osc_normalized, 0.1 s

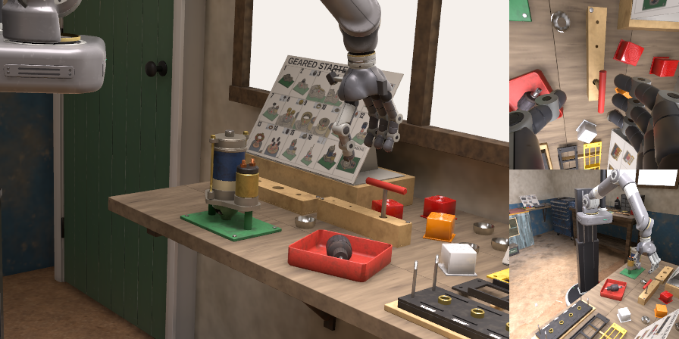R 727 159 1014, 16 9 -98, 85 49 18, 67, tips 0 -53 176, 30 36 178, 0 37 178, -30 36 178. Base. Camera 200 -1597 1382, 15 96 -23, 99 -15 5

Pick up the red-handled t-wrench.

[0.077, -0.021, -0.077, 0.008, -0.012, 0.012, 0.30, 0.000, 0.025, 0.000, 0.000, -0.015, 0.001, 0.000, 0.000, 0.000, 0.000, -0.012, 0.001, 0.000, 0.000, 0.000]
